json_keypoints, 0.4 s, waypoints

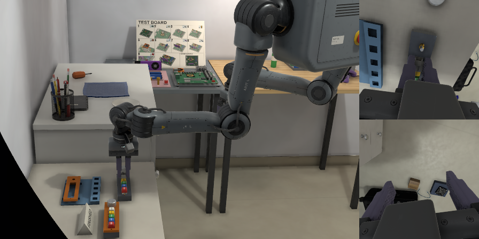R 463 -26 873, 0 0 -100, 0 -100 0, 94. L 267 564 850, 0 0 -100, -40 -92 0, 17. Base. Camera -1063 1198 1641, 78 -50 -37, -52 -85 4
{"right": {"points": [462.7, -26.4, 993.5, 462.8, 30.7, 873.5, 462.8, -83.3, 873.5]}, "left": {"points": [266.9, 564.2, 969.8, 259.3, 547.5, 849.8, 273.9, 581.3, 849.8]}, "base": [0.0, 0.0, 0.000]}

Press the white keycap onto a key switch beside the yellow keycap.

{"right": {"points": [462.3, -26.2, 993.6, 462.3, 30.8, 873.7, 462.3, -83.2, 873.6]}, "left": {"points": [266.3, 564.6, 953.0, 262.8, 555.3, 833.0, 270.8, 573.6, 833.0]}, "base": [0.0, -0.1, 0.000]}
